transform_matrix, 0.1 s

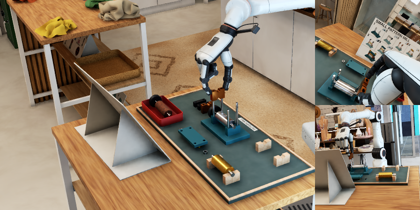R 584 68 166, -4 12 -99, 95 30 0, 28, tips 21 32 177, 21 99 178, 9 64 89, -14 61 80, -31 59 72. Camera 970 1722 994, -9 -88 -46, -99 14 -8
matrix: -0.299 0.954 -0.039 0.584 0.946 0.301 0.118 0.068 0.124 -0.002 -0.992 0.166; gripper: 0.028; thumb: 0.021 0.032 0.177; index: 0.021 0.099 0.178; middle: 0.009 0.064 0.089; ring: -0.014 0.061 0.080; little: -0.031 0.059 0.072

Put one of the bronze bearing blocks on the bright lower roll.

matrix: -0.298 0.954 -0.037 0.584 0.946 0.300 0.119 0.067 0.125 0.000 -0.992 0.132; gripper: 0.013; thumb: 0.023 0.052 0.172; index: 0.024 0.080 0.173; ring: -0.015 0.061 0.080
